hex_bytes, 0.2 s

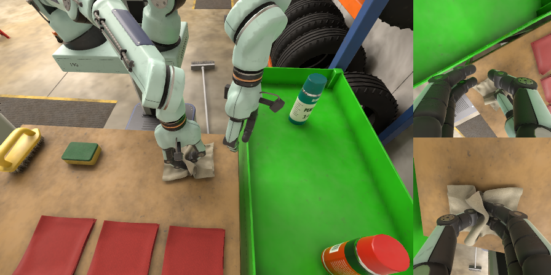R -69 522 307, 7 100 1, -100 7 -6, 0, tips 0 -9 177, 15 8 178, -15 8 178. L 76 432 316, -1 99 -14, -47 -13 -87, 23, tips 0 23 177, 15 -22 178, -15 -22 178. Camera 1345, -2 80 60, 100 2 0

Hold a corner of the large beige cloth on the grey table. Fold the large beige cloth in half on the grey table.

800800800800800800FFF8008237E18007DE7EF8007DB7EC800800800800800800DA0800800800800800800800800800
